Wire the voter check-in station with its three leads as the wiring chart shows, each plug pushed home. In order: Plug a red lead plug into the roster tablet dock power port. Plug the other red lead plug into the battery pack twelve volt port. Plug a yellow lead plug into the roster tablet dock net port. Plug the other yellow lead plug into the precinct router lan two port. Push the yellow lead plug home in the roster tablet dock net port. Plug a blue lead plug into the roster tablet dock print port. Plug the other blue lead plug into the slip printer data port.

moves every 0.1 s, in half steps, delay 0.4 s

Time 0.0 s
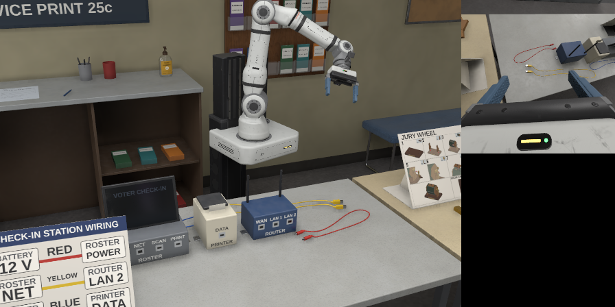C523 R612633697488568427405472489110e536554750

hold
R500494500
R500480500e500482500
R500462500e500464500
R500452500e500452500
R500456500e500454500
R500464500e502458500
R500480500
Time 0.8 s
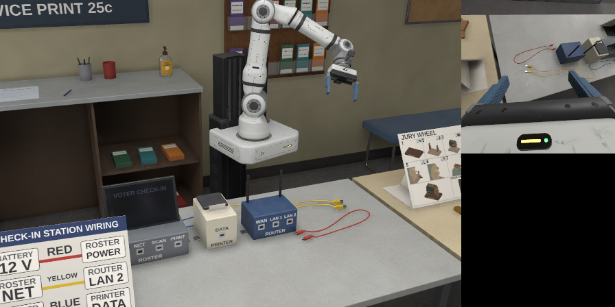C523 R612630697488568427405472489110e535553750

hold
hold
hold
hold
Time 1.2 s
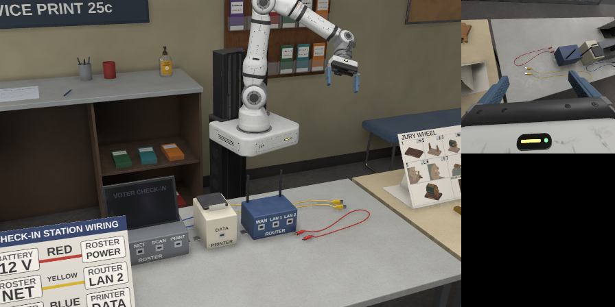C523 R612622697488568427405472489110e536542750

hold
B500500496
B500500490
B500500479
R500500498 B500500467
B500500455
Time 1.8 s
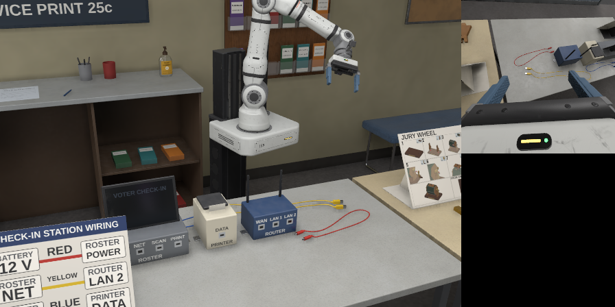C523 R612622697488568427405472489110e536543750

R498500498 B499500444
B499500433
B499500423
B500500414
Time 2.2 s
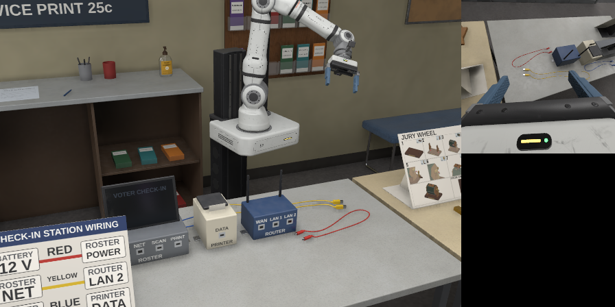C523 R610622694485568428404472493110e535543750

R500500498 B501500405
B500501397
B499501388
R499500503 B501499383
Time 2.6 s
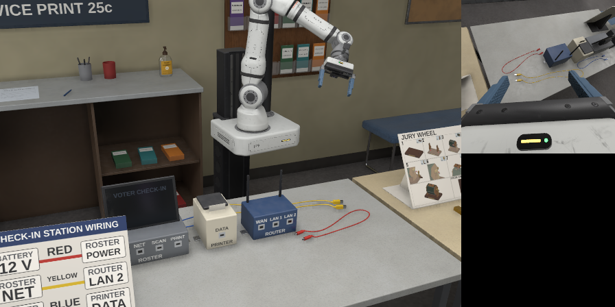C523 R600622683476568430404472505110e534543748

R495502493500502500500 B500499378
B497503377
R510496513 B499499379
B502494385
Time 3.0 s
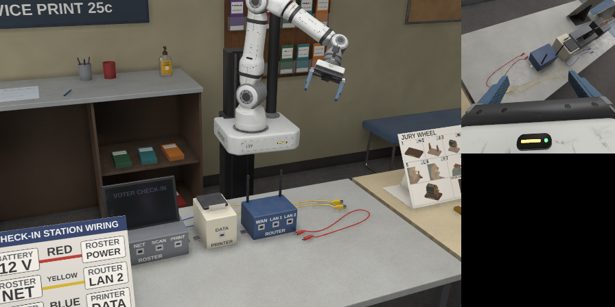C523 R583622669463567436407472524110e531543746

B499498384
B498500383
B503493395
B502494396
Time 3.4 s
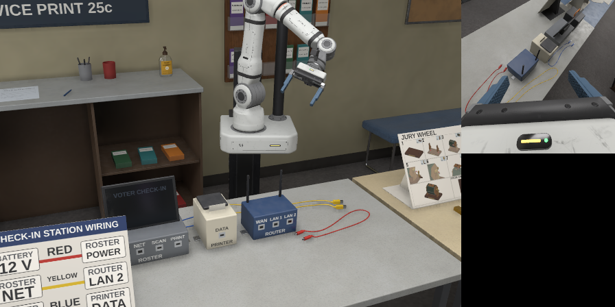C523 R551622654446568450418472550110e525543743

B497499402
B498496406
B500490417
B498493417
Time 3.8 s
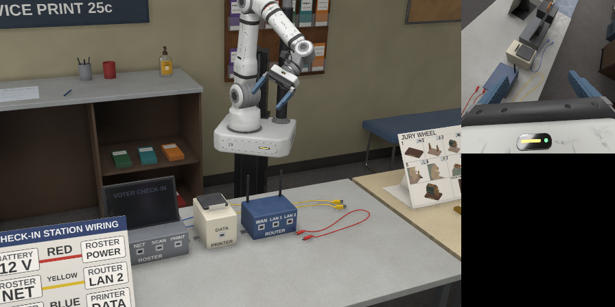C523 R526622649436568463431472567110e521543742

B498494421
R518498503 B501490434
B501490444
R491502497501498498500 B498492454
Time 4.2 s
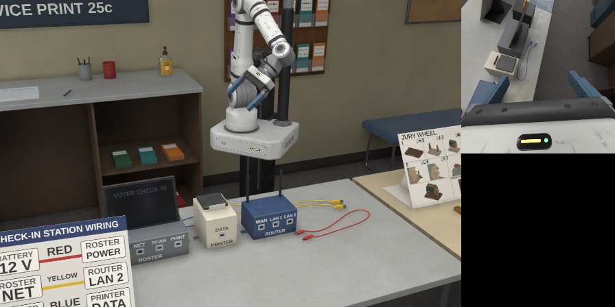C523 R502622650430568479448472581110e518543743

R516498501 B498491462
B498490473
B499490481
R502500499 B502490486
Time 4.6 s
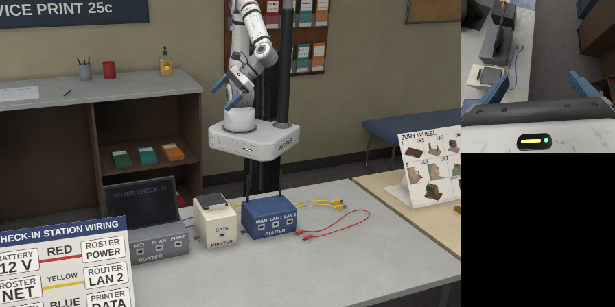C523 R489622653428568488459472587110e515543743

R509498498 B509490491
B516490496
R495502497 B524491503
B531492507
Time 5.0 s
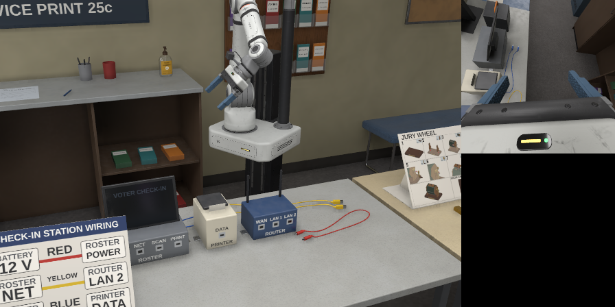C523 R485622654427568491462472588110e513543743

B538493509
B543494508
B547495508
B551495507
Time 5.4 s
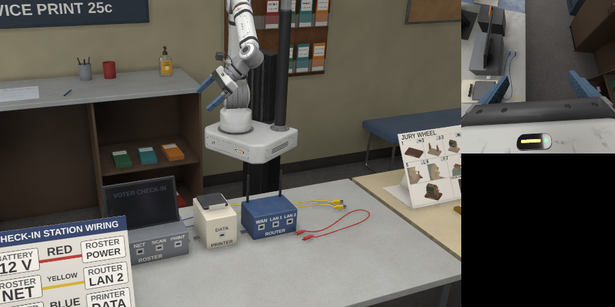C523 R475622650427568493466472590110e508543738

B554496506
B555496505
B555497505
B554497504
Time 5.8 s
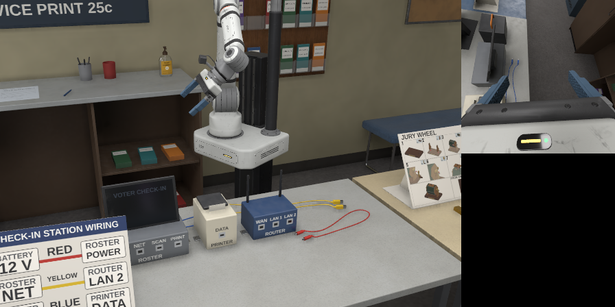C523 R460622637427568495468472590110e496543726

B551498503
B548498503
B544498502
B539498502
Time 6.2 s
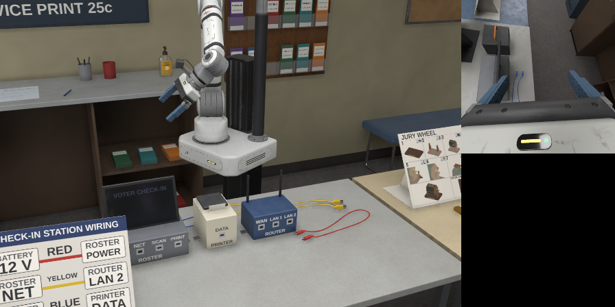C523 R441622619427568497470472591110e477543705

B532498504
B525498506
B518498507
B510498507
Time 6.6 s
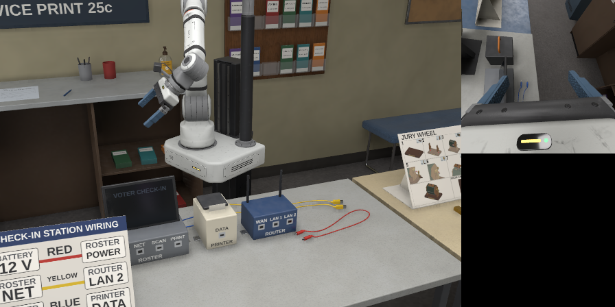C523 R428622608427568498472472592110e467543695

B503498509
B500498515
B499498525
R502500500 B499498537
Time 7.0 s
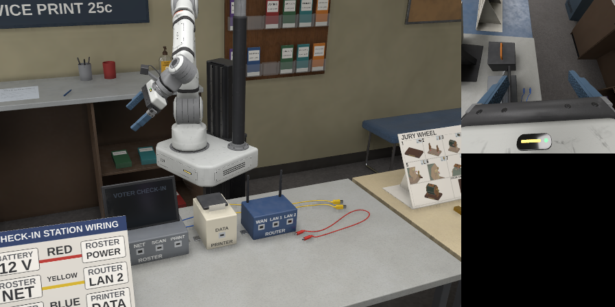C523 R420622601427568499472472592110e459543686

B499498552
R504498501 B500498565
B500499578
B501499590
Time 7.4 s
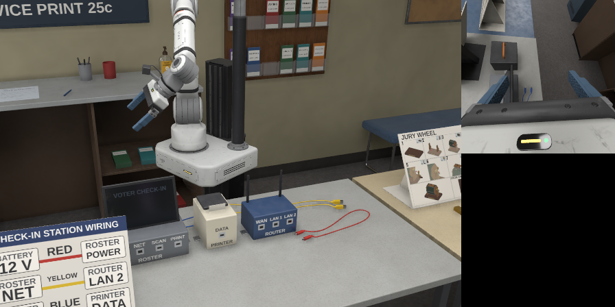C523 R424622600427568496469472591110e459543686

B500498601
R501500502 B502499612
B502500622
R504502495500498500500 B501498626
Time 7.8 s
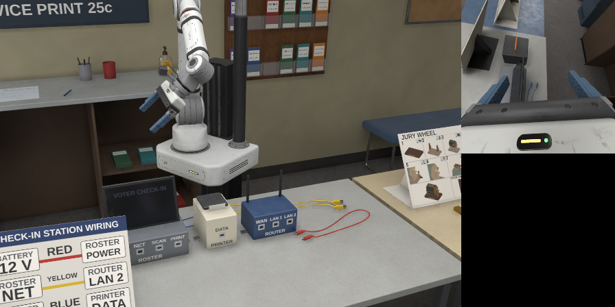C523 R438622595428568487457472586110e462543685

B502499628
B505502623
B504500621
B500495609
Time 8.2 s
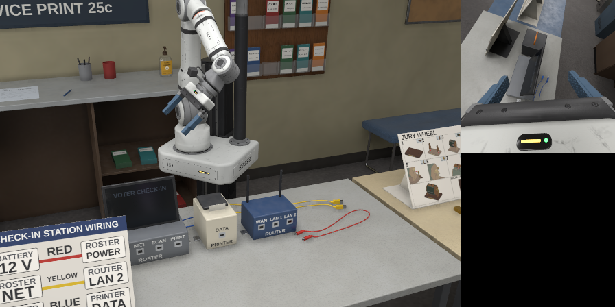C523 R460622591431568474442471576110e465543684

B503499602
R499500499 B505503590
B501497574
B499496563
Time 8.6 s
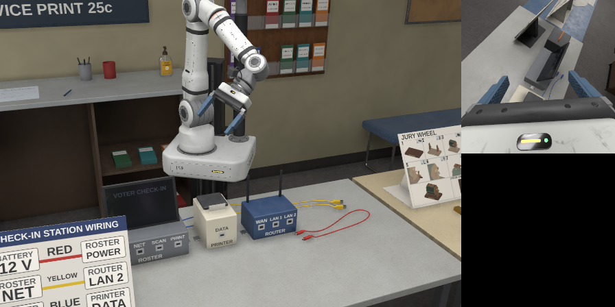C523 R490622595442568455423472557110e470543685

R487492510 B500499548
R509506489501502502500 B500499537
hold
hold
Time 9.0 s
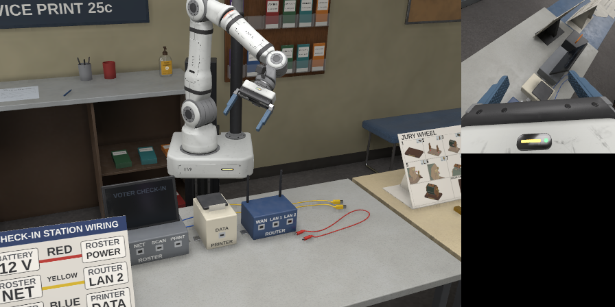C523 R509622599450568446414472543110e474543685

hold
R506504494
hold
hold
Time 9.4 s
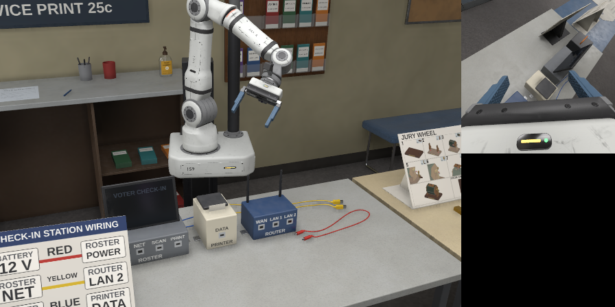C523 R515621602453568443412472539110e476543685

hold
hold
hold
hold
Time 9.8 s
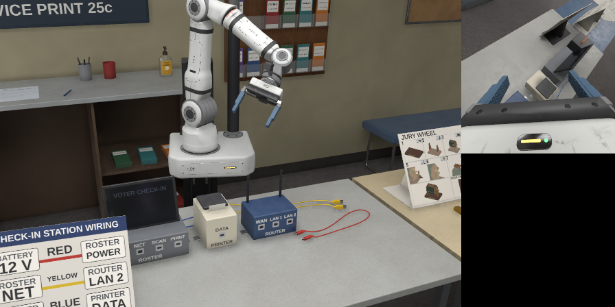C523 R516622602454568443412472538110e476543685

hold
R517518501503504491460 B500500500
R536536501507508481460
R558554501509514473460
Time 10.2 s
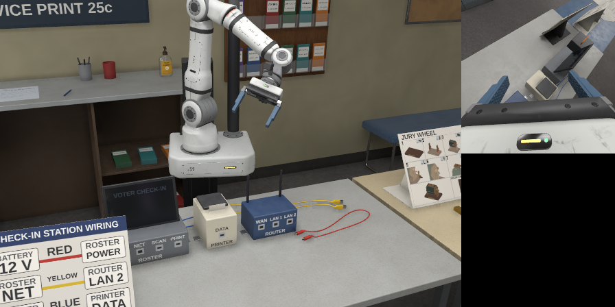C523 R516622602454568443412472538110e476543685

R569564501510518467460
R580574503513520461460
R590578506513522458460
R595582508513526458460
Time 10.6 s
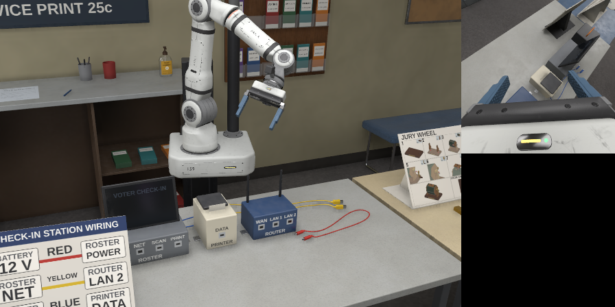C523 R522628602458574448411480542099e480543682

R596582509514526462460
R595582510513526468467
R593582511512526474500
R590586514510526479500
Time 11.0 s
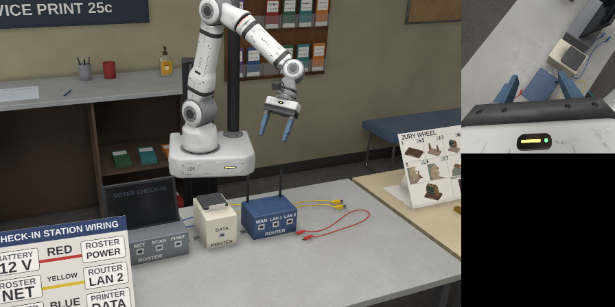C523 R540643603473588460416499555063e491546674

R582588514510524486500
R572594513508522495500
R564598511506520501500
R552606507503518508500
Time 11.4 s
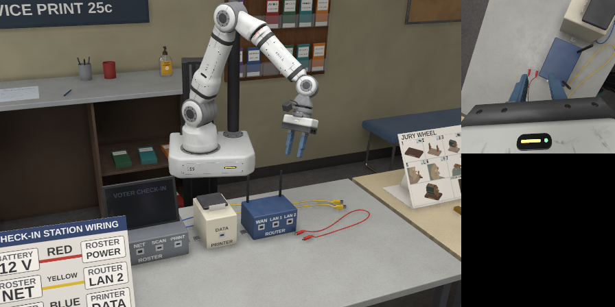C523 R556657605482594471427507568032e501550668

R538608504502516511500
R519614497500512512500
R506616491499510510500
R491616487498506508500
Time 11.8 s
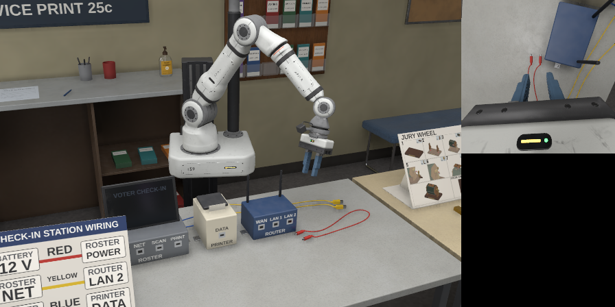C523 R571679608479595479440505580030e523563657

R482610483499504506500
R478594484
R477574486498502501500
R482548490
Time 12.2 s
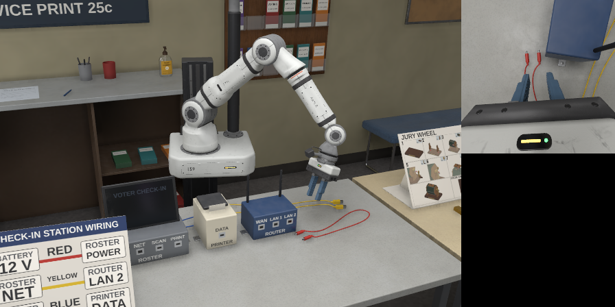C523 R573699607470593480446500584030e534575652

R490528495
R496512498
hold
hold
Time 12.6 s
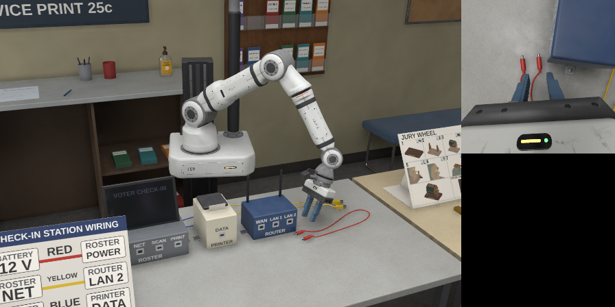C523 R569717603468593480447500585030e541587645

hold
R496512500500498500488
R490526499
R486534497500498500500
R488534496
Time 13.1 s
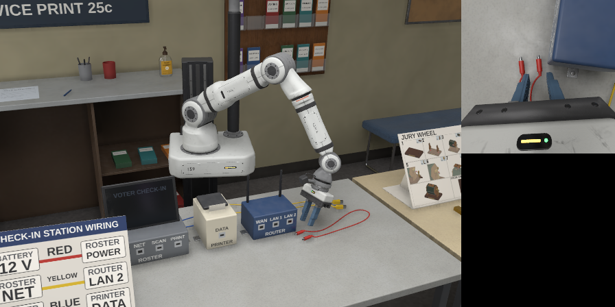C523 R568720603468593480447500585030e542589644

R491528497
R491524497
R494518494
R495512496
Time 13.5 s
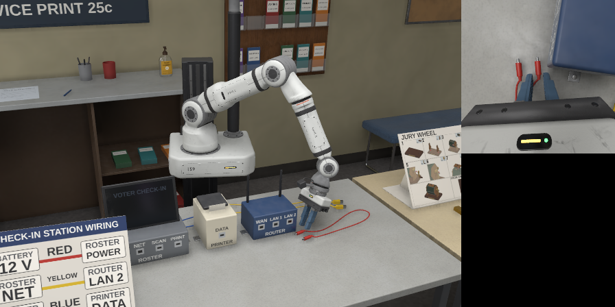C523 R566726602468593479446500584018e543593642

R496510498
hold
hold
R502500499
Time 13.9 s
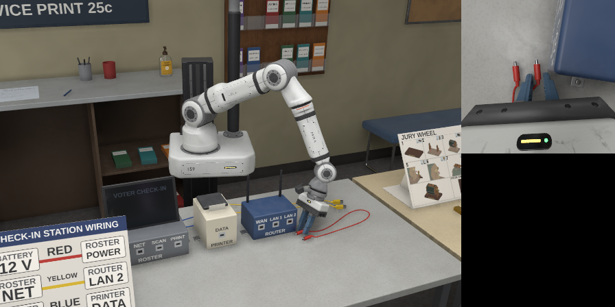C523 R565729602468593480446500584019e544595640

hold
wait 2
R497500499500500500512
hold
hold
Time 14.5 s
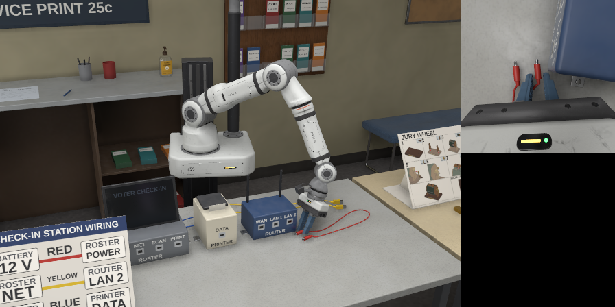C523 R565729602468593480446500584018e544595640

R500500500
hold
R505490504
R509474506
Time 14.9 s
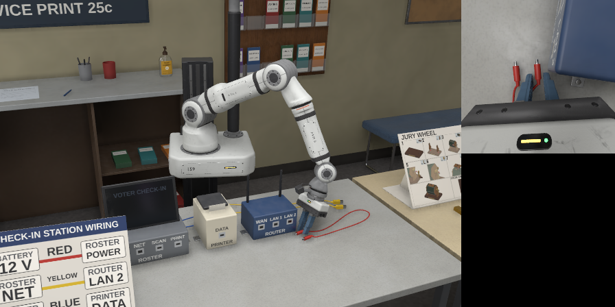C523 R565729602468593480446500584027e544595640

R514458510
R516450511
R513462509
hold
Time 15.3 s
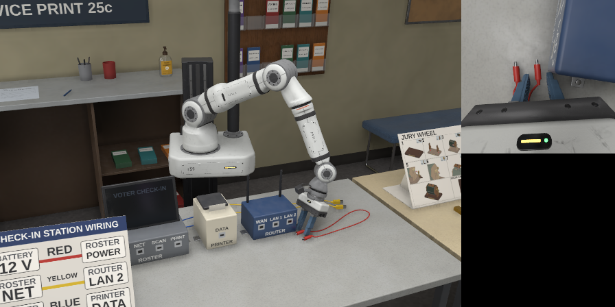C523 R566728602468593480446500584030e543593641

hold
R500500500
hold
R499502498500500500488
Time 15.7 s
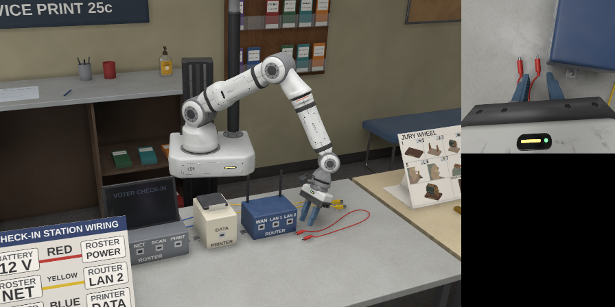C523 R568719604468593480446500584030e542589644

R495516496
R491528494
R488534493
R488532493
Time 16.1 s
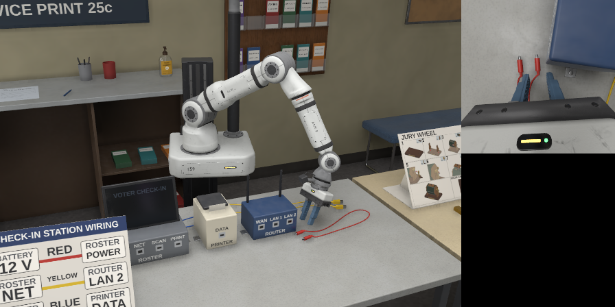C523 R568720604468593480446500584029e542589644

R488528493
R492524495
R493518497
R496512498
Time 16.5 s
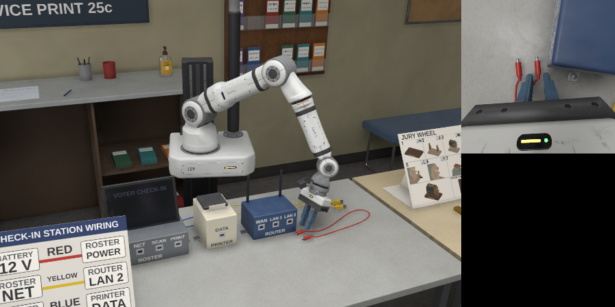C523 R566725603468593480446500584018e543592642

hold
R496510498
R496510498500500500500
hold
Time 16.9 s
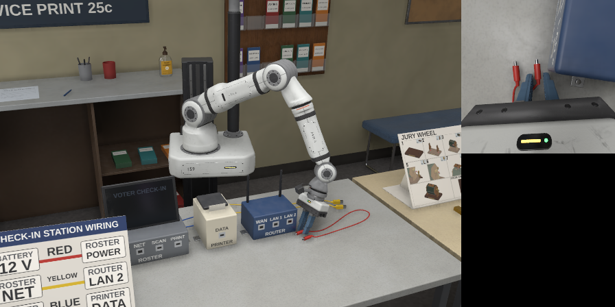C523 R565729602468593480446500584018e544595640

R502500499
hold
hold
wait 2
R498500501500500500512
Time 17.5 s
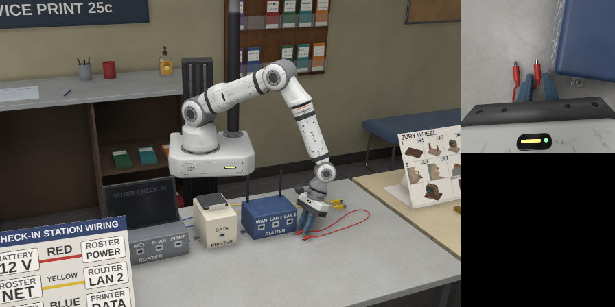C523 R565729602468593480446500584018e544595640

hold
hold
hold
hold
hold
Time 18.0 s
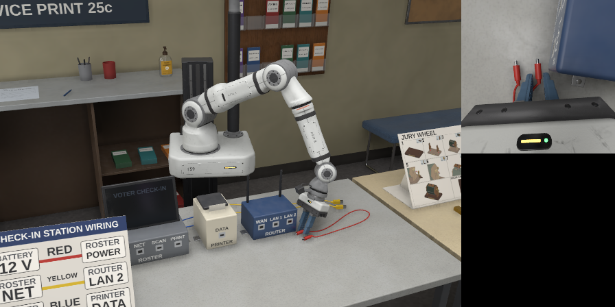C523 R565729602469593480446500584018e544595640

R501492502
R506476506
R513460509
R516452511
R513460509
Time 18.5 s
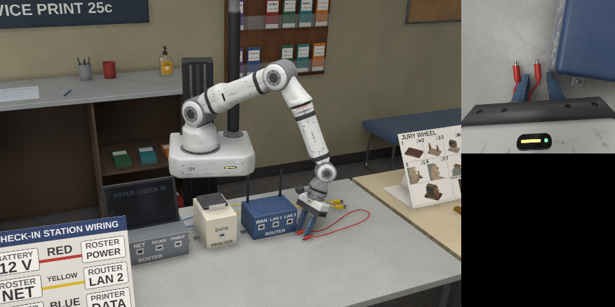C523 R565729602468593480446500584030e544595640

R508478505
hold
hold
hold
